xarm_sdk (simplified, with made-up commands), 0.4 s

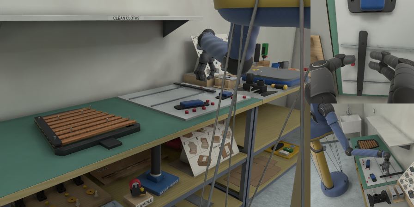R 334 -958 841, 0 0 -100, 48 88 0, 34, tips 0 -29 158, 15 28 161, -15 28 161. Base. Camera 82 763 1199, 30 -91 -28, -95 -32 0
arm.set_servo_cartesian([333.9, -958.1, 841.3, 179.9, -0.2, 151.6])
arm.set_gripper_position(190)
arm.move_thumb(0.0, -28.7, 158.2)
arm.move_index(15.2, 27.8, 160.7)
arm.move_middle(-15.2, 27.9, 160.6)
base.move(0.0, 0.0, 0.0)

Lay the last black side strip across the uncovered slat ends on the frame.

arm.set_servo_cartesian([384.1, -985.1, 818.6, 180.0, 0.2, 151.6])
arm.set_gripper_position(192)
arm.move_thumb(0.0, -28.6, 158.2)
arm.move_index(15.2, 27.9, 160.6)
arm.move_middle(-15.2, 28.0, 160.5)
